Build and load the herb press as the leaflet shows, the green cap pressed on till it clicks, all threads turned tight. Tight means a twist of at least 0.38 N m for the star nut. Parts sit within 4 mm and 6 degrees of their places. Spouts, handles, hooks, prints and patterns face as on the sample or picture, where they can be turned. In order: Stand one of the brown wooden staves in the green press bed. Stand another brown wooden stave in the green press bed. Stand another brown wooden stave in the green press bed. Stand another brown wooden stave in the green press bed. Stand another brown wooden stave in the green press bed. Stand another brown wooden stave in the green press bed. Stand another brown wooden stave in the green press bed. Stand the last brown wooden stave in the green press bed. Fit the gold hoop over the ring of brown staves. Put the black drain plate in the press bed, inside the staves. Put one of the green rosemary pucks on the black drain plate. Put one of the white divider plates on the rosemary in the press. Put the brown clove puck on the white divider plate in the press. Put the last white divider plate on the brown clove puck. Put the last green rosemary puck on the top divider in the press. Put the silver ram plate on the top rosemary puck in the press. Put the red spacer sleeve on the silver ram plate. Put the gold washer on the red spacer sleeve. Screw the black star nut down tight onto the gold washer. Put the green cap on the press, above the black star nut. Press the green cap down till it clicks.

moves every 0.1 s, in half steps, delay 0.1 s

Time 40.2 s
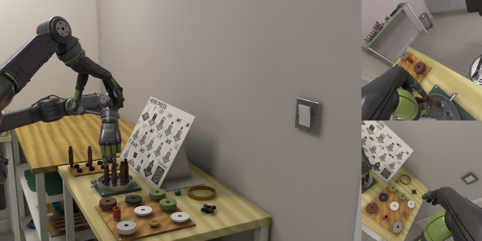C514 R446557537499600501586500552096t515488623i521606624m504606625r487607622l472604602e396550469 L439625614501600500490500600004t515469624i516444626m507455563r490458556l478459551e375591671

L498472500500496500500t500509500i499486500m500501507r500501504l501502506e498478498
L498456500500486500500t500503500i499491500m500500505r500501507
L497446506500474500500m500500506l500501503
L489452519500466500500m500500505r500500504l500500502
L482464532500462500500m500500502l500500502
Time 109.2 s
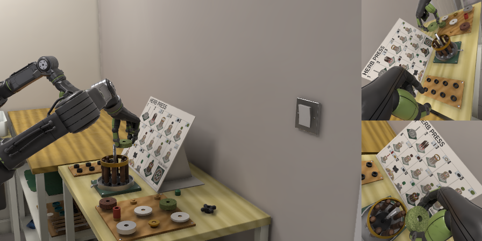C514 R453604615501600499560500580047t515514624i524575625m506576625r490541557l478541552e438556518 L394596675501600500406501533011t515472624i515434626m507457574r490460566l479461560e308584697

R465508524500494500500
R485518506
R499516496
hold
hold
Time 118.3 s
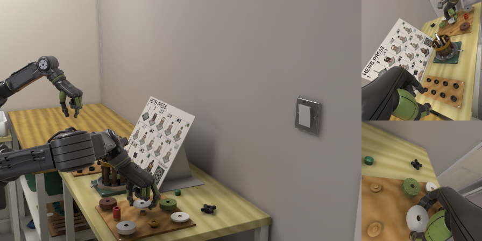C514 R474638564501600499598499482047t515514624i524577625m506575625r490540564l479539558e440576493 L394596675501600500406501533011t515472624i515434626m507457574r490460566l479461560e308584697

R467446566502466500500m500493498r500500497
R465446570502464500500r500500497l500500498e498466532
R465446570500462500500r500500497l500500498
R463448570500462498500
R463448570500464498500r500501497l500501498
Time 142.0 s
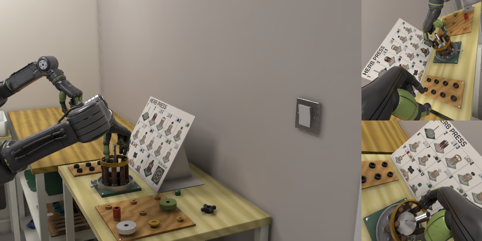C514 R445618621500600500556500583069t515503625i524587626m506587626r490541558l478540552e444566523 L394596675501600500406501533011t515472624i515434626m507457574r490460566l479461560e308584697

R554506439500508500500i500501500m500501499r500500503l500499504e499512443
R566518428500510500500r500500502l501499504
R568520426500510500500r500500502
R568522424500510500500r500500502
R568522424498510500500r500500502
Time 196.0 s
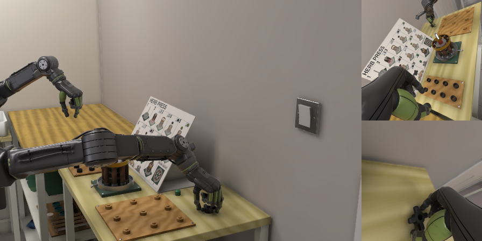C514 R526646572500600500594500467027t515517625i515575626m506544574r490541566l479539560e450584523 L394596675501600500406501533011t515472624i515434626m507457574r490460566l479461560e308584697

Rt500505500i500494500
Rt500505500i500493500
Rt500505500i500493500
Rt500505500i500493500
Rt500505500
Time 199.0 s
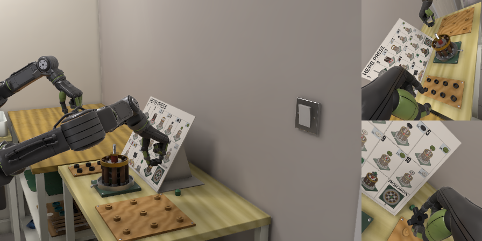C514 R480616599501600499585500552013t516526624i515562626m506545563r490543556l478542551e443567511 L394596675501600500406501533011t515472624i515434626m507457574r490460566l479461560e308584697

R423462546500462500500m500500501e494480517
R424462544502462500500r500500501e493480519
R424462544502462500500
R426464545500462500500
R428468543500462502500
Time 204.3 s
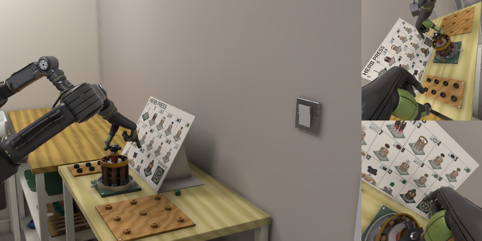C514 R453613624500600499592501539080t515479619i515603625m506543573r490541562l478539557e437556537 L394596675501600500406501533011t515472624i515434626m507457574r490460566l479461560e308584697

R497496524500492500500t500508504m500500501r500500502l501500502
R502498529500490500500r500500502
R510500530500488500500t502505502
R517500526500488500500t502505502l500500501
R522500519500488500500t502506502r500499501
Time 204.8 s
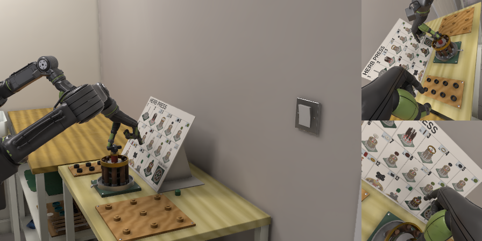C514 R453613631500600498588501547076t514483621i515606623m506544574r490541565l479539559e437558542 L394596675501600500406501533011t515472624i515434626m507457574r490460566l479461560e308584697

R527498512502488498500t502508503
R528498500502488498500t500509503
R528500489502488498500t499508503
R522500483500488500500t497507502
R515498478500488500500t496505501
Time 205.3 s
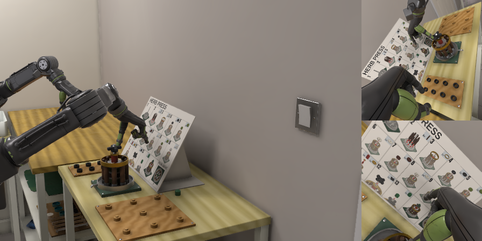C514 R460613633500600499582500557071t519489624i515606623m506544574r490540566l478539560e439561542 L394596675501600500406501533011t515472624i515434626m507457574r490460566l479461560e308584697

R506498472500488500500t494502500
R496498469500488500500t494499499
R488498472500488500500t495496499
R481498477500488500500t496494498e501494474
R472498482500488500500t497493498
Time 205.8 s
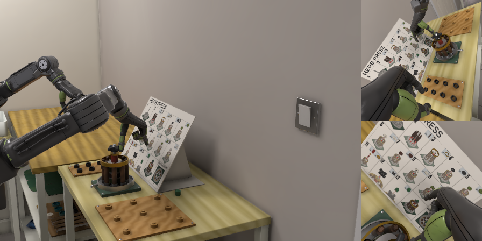C514 R460613627500600499576501565065t514495625i515606623m506544574r490540566l478539560e441562534 L394596675501600500406501533011t515472624i515434626m507457574r490460566l479461560e308584697

R467498490500488500500t499493498
R464498499502488500500t501493498
R465498507502488500500t502494498
R468498514500488500500t503494498
R473498523500488502500t504495498
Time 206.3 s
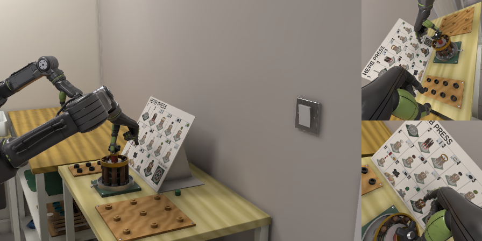C514 R452613627501600499568500574071t511489623i515606623m506544574r490540566l478539560e441561531 L394596675501600500406501533011t515472624i515434626m507457574r490460566l479461560e308584697

R480498528500488502500t506496499
R488498531500488500500
R496498532500490498500t507500500
R504498531500490500500t505503501
R515498524502490500500t504505502
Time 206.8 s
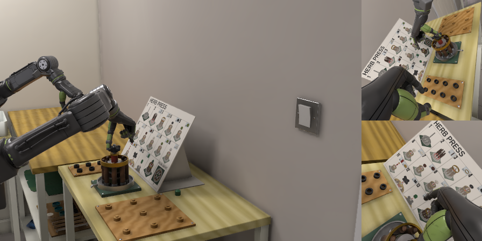C514 R448613635501600498559501581077t515483621i515606623m506544574r490540566l478539560e441562537 L394596675501600500406501533011t515472624i515434626m507457574r490460566l479461560e308584697

R522498519502490500500t503507502
R525498509500488500500t501508502
R526498499500488498500t499510503
R525498491502488498500t497508502
R520500483502488500500t496506501
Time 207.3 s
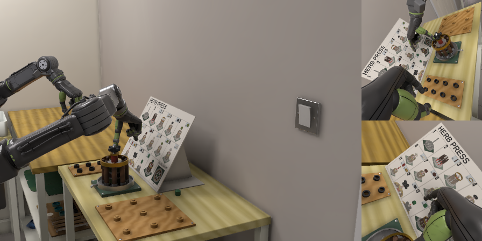C514 R454613639501600499550501587069t520491623i515606623m506544574r490540566l478539560e443566540 L394596675501600500406501533011t515472624i515434626m507457574r490460566l479461560e308584697

R513500476500488500500t494501500
R504498470500488500500t494497499
R494498469500488500500t494497499
R488498470500488500500t496497499
R479498475500488500500
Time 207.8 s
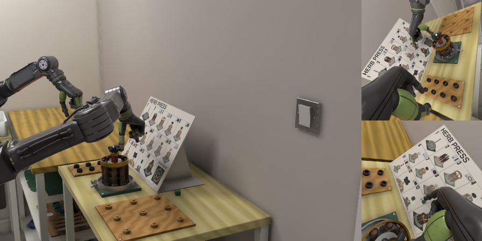C514 R455613633501600499540501592063t515496624i515606623m506544574r490540566l478539560e445569534 L394596675501600500406501533011t515472624i515434626m507457574r490460566l479461560e308584697

R472498480500488500500e498496482
R465498487500488500500t501496499
R462498495500488500500
R463498503500490502500t504497499
R468498512500494502500t505498500
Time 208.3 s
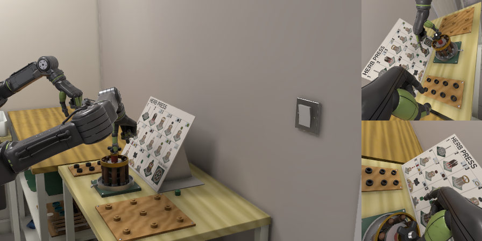C514 R448614630501600499529501596066t510494623i515606623m506544574r490540566l478539560e445569530 L394596675501600500406501533011t515472624i515434626m507457574r490460566l479461560e308584697

R473498521500496500500t508500501
R479496525
R490496531t508504502
R500498532t506504501
R510498530
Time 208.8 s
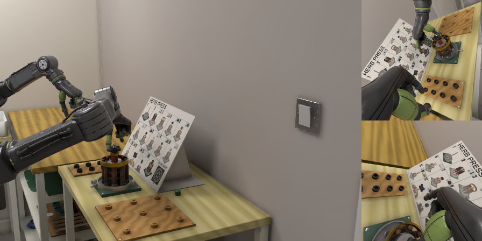C514 R443614635501600498526501596072t517488622i515606623m506544574r490540566l478539560e444568535 L394596675501600500406501533011t515472624i515434626m507457574r490460566l479461560e308584697

R519498523t502504501
R524498515t499503500
R529498506t498503501
R531498498t496503501
R530500490t495503501
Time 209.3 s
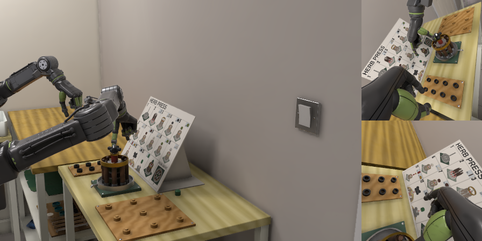C514 R449614640500600499527501596070t521490623i515606623m506544574r490540566l478539560e444570540 L394596675501600500406501533011t515472624i515434626m507457574r490460566l479461560e308584697

R525500481t494502500
R520498472t493500499
R512498467t494499499
R502498468t495498499
R492498469e501494474
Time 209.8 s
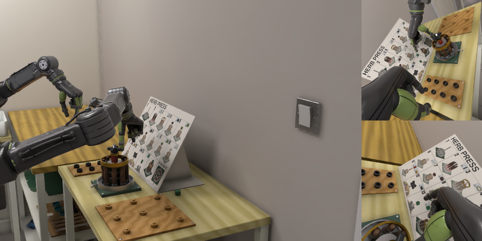C514 R454614635500600499527501596064t515495623i515606623m506544574r490540566l478539560e446572536 L394596675501600500406501533011t515472624i515434626m507457574r490460566l479461560e308584697

R484496472e499488476
R477498477t500497500
R474498482t502496500
R475498491t503497500
R478498497t504497500
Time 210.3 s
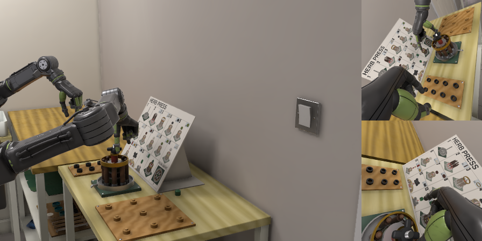C514 R450614630501600499527501596065t511495624i515606623m506544574r490540566l478539560e446570530 L394596675501600500406501533011t515472624i515434626m507457574r490460566l479461560e308584697

R486498498t505498500
Rt506498500
R496498497t507499500
hold
Rt507499500
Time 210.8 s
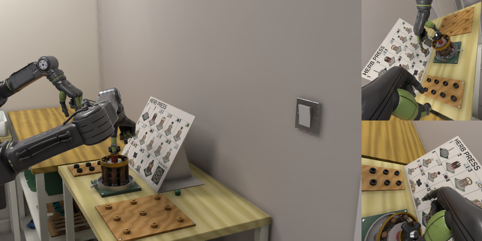C514 R448614629501600499527501596067t514493623i515606623m506544574r490540566l478539560e445570529 L394596675501600500406501533011t515472624i515434626m507457574r490460566l479461560e308584697

hold
hold
hold
R490498503
R483498508
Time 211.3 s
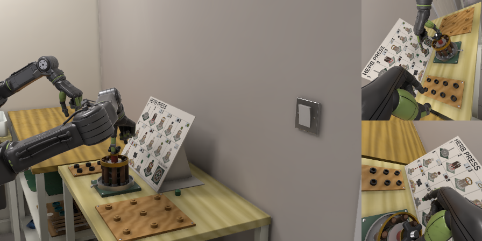C514 R448614629501600499527501596068t516492623i515606623m506544574r490540566l478539560e445570529 L394596675501600500406501533011t515472624i515434626m507457574r490460566l479461560e308584697

R478498515t505500500
R479496521
R486496528t504501500
R494498529t503501500
R504498529t503501500
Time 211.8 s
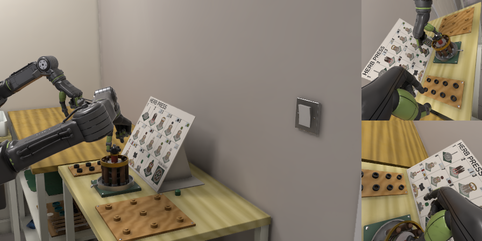C514 R443614634501600498527501596069t519490623i515606623m506544574r490540566l478539560e445569534 L394596675501600500406501533011t515472624i515434626m507457574r490460566l479461560e308584697

R511498526t501501500
R519498521t499502500
R526498514
R530498504t497502501
R531500494t496502500
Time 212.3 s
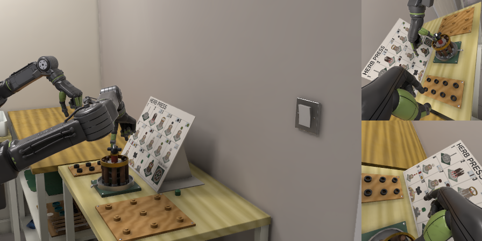C514 R448614640500600498527501596069t521490623i515606623m506544574r490540566l478539560e444570540 L394596675501600500406501533011t515472624i515434626m507457574r490460566l479461560e308584697

R528500486t494502500
R525498479t493501500
R518498472t493499500
R508498467t494499499
R496498467
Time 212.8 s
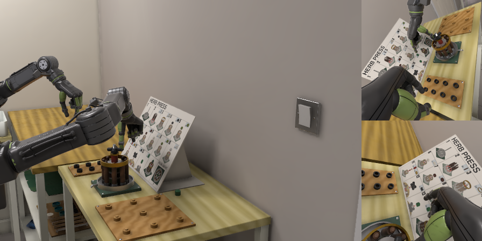C514 R454614636500600499527501596066t515494624i515606623m506544574r490540566l478539560e446572537 L394596675501600500406501533011t515472624i515434626m507457574r490460566l479461560e308584697

R490498468t497498499
R481498473t499497499e497490475
R477498479
R472498486t503497500
R469498494
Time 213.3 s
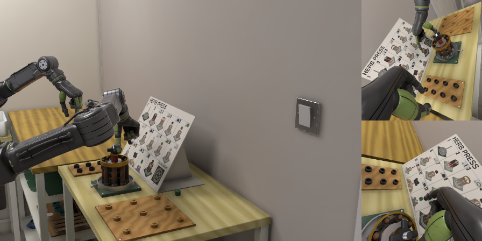C514 R450615630501600499527501596064t511496623i515606623m506544574r490540566l478539560e446571530 L394596675501600500406501533011t515472624i515434626m507457574r490460566l479461560e308584697

R469498504t505497500
R472496512t506498500
R475496521t508499500
R480496528t509501501
R492496533
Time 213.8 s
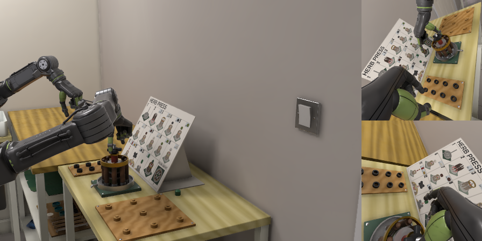C514 R444615632501600499527501596070t515489622i515606623m506544574r490540566l478539560e445569532 L394596674501600500406501533011t515472624i515434626m507457574r490460566l479461560e308584697

R502498533
R511500528
R519498521
R526498514t499503501
R529498506
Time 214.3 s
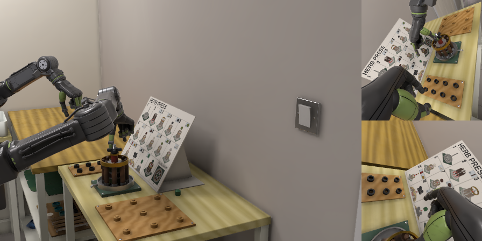C514 R446615640500600498527501596071t521489622i515606623m506544574r490540566l478539560e444570539 L394596675501600500406501533011t515472624i515434626m507457574r490460566l479461560e308584697

R526500499t496503500
R519498494t495504500
R511498493t494502500
Rt494500500
Rt494500500
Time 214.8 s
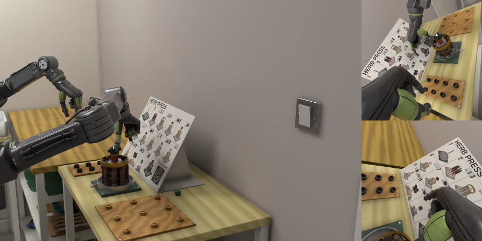C514 R451615640500600499527501596067t518493623i515606623m506544574r490540566l478539560e445572540 L394596675501600500406501533011t515472624i515434626m507457574r490460566l479461560e308584697

Rt494499499
Rt495499499
hold
hold
R501488496t498502502i500496502
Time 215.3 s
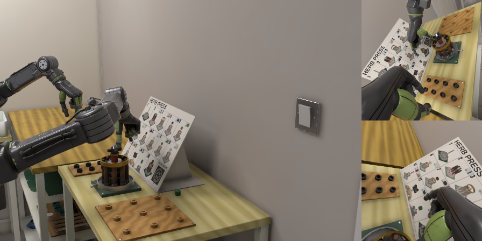C514 R451615640500600499527501596066t514494623i515606623m506544574r490540566l478539560e445572540 L394596675501600500406501533011t515472624i515434626m507457574r490460566l479461560e308584697

R499476494t500518502i500481502
R496464485t501515501i500482502
R491462475t502510500
R483472457t501506499i500491499e497480461
R479484443t500508500i500490500m500500499r500500499l500500499
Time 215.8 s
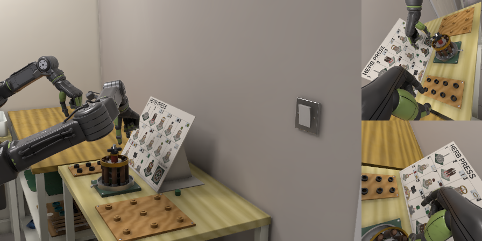C514 R450608636501600499527501596041t515509625i515587626m506544574r490540566l478539560e444569538 L394596675501600500406501533011t515472624i515434626m507457574r490460566l479461560e308584697

R477496432t500503500i500497500m499500500r500501500l501500500
R475502432t500509499i500491499m500500499
R479514447t502491501i499500500m500500501r500500501
R488516468i500501500
R496512487t500495500
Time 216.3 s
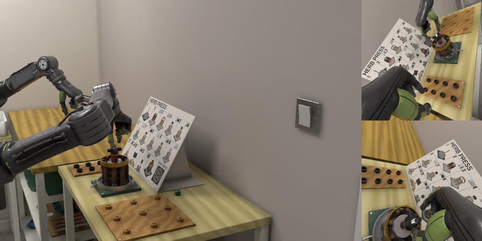C514 R445609621501600499527501596029t515517624i515578625m506544574r490540566l479539560e444568523 L394596675501600500406501533011t515472624i515434626m507457574r490460566l479461560e308584697

hold
hold
hold
R496506497500502500500t500507500i500494500
R496514497500506500500t500513500i500488500
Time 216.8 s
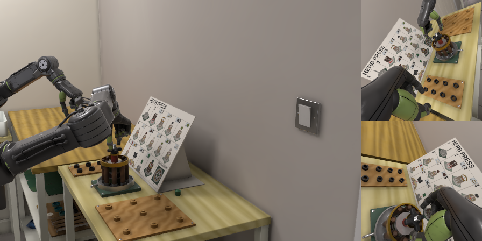C514 R445610621501600499527501596033t515514624i515580625m506544575r490540566l479539560e445568521 L394596675501600500406501533011t515472624i515434626m507457574r490460566l479461560e308584697

R498518498500506500500t500512500i500488500
R501514496500504500500t500511500i500488500
R501508496t500509500i501488500
R500502498500504500500t500509500i500495500
R498502498500516500500t500502499i500495498m500500499r500500499
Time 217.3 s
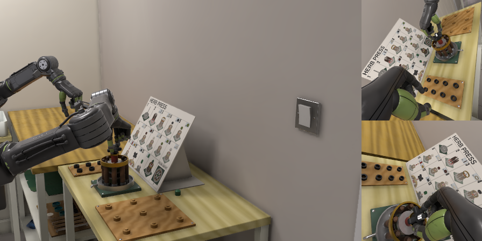C514 R444614621501600499531501595011t515528625i515565626m506544575r490540567l479539560e445569521 L394596675501600500406501533011t515472624i515434626m507457574r490460566l479461560e308584697

R499502496500532500500t501510496i502488495m500500497r500500497l500501498
R499502496500550500500t502517494i503481493l500500497e484462518
R499500496500564500500t503517494i503481493m500500497r500500497
R497498496500572500500t503518495i502481494m500500497r500500497l501500497
R499498496500574500500t503516495i502483494m500500497r500500497
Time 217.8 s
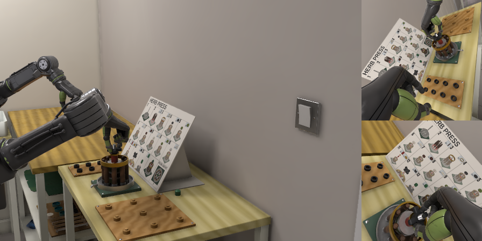C514 R445614621500600499567501574009t515530624i516564625m506544571r490540563l479539557e442562525 L394596675501600500406501533011t515472624i515434626m507457574r490460566l479461560e308584697

R499498496498574500500t503517495i503481494m500500497r500500497l501501498
R499498496498574500500m500500497r500500497l500500498e470466563
R498498498500574500500t502512497i502486496m500500497l500500498
R498498498500572500500t502510498i501489497m500500497r500501497l500500498
R498498498500572500500t501507498i500492498m500500497l500501498
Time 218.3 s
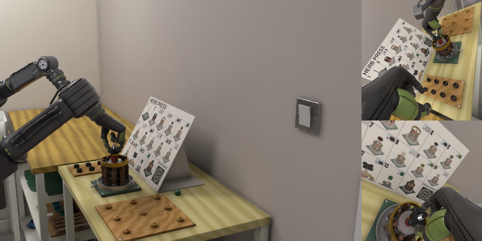C514 R444614621500600499599500515010t515529624i516564625m506544566r490540559l479539553e435553540 L394596675501600500406501533011t515472624i515434626m507457574r490460566l479461560e308584697

R498498498500574500500m500500497
R501498496500574500500t503509498i501491498m500501498r500501499l500501499e472498563
R499498494500572500500t506511497i501489497l500501499
R497498494500574500500t507513497i501487496r500501499
R497500492500572502500t509515497i500485495r499501499l500501500
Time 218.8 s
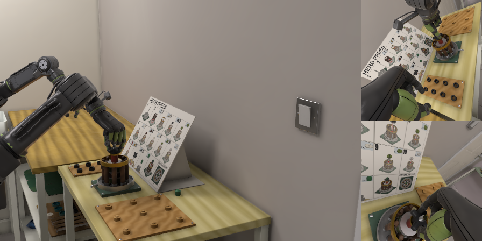C514 R445614621501600500587499451010t506529623i518563625m506545563r490542557l478541551e428552556 L394596675501600500406501533011t515472624i515434626m507457574r490460566l479461560e308584697

R497498492500560502500t511518496i500482494r499501499
R495498491498546502500t514519496i500481493
R493498491498526502500t515519496r500501500
Rt517520496i500482493
hold
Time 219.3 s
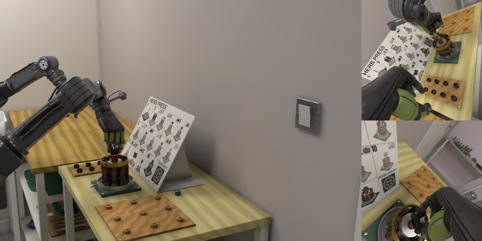C514 R445614621501600500562499422008t498530622i519560625m506545563r490543556l478542551e425556565 L394596675501600500406501533011t515472624i515434626m507457574r490460566l479461560e308584697

R491498493499504504500
hold
R491498493499498504500
R493498493499476504500t515512499i498489496m500499502r500499502l500499501
R493498491500454502500t512498501i496505499m500500506r500496504l501499502
